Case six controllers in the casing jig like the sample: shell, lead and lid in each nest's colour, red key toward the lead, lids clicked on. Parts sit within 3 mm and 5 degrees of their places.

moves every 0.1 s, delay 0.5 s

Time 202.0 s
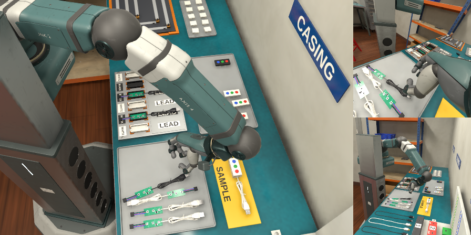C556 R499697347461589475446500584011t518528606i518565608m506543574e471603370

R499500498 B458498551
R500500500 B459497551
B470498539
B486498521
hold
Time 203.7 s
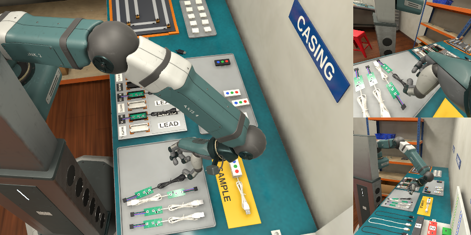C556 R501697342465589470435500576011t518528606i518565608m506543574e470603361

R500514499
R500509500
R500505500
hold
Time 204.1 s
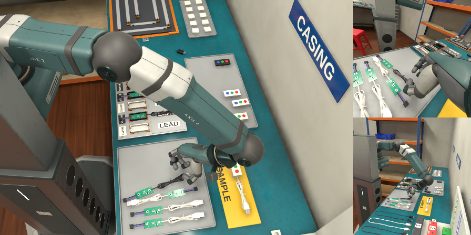C556 R501706341464589470436500577011t518528606i518565608m506543574e471612360

Rm500500501
hold
hold
R500502501t500505500i500495500
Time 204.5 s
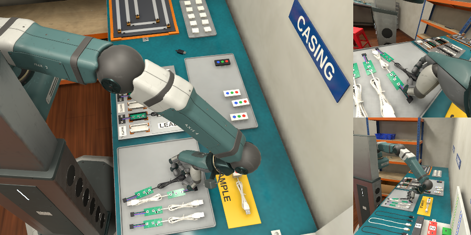C556 R501712340464589471436500577011t518528606i518565608m506543574e471616359

hold
hold
Ri500496500
hold
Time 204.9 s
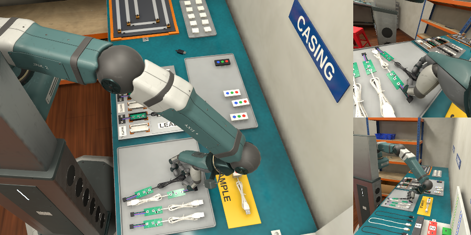C556 R501712340465589471436500577011t518528606i518565608m507543574e471616359

Rt499498500i500499500
Rt500501499i501496499m500500499
Rt500506497i501492496m500500497
R500502500t501509496i502489495
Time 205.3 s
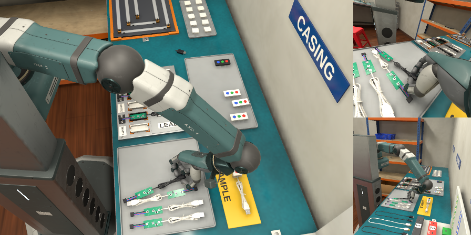C556 R501712341465589471436500577005t518532606i518562608m507543574e471616359

R500502500m500500497
Rt501509496m500500497
Rm500500497
Rm500500497
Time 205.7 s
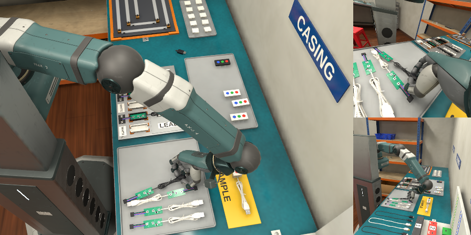C556 R501712341464589471436500577004t518533606i518561607m507543573e471616359

R500501500m500500497
R500499500
R500497500i502489495m500500497
R500495500t500507497i501491496m500500497
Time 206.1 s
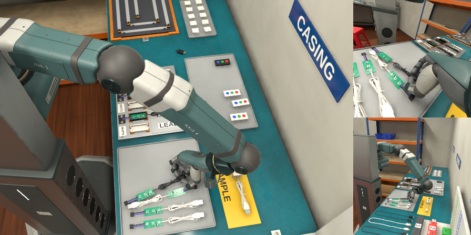C556 R501712340464589471436500577003t518534606i518561607m507543570e471616359

R500492501t500504498i501494497
R500489501t500503498i501495497m500501498
R500486500
R500489500i501496498m500502499
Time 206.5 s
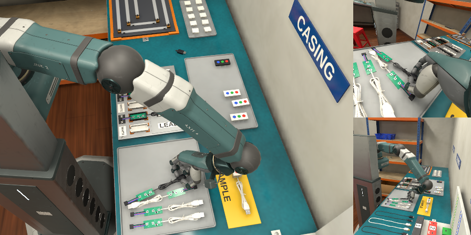C556 R501712340464589471436500577003t518534606i518560608m507543566e471616359

R500495500t500503499
hold
hold
R496489506500499498500
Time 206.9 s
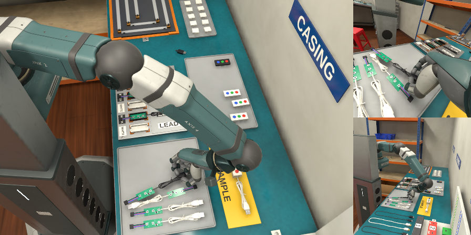C556 R501707340465589471436500577004t518533606i518560608m507544563e471612359

R492479513499497496500
R485476524498496495500
R480481532497495495500t500502499m500500501
R480488531497495495500t500503498
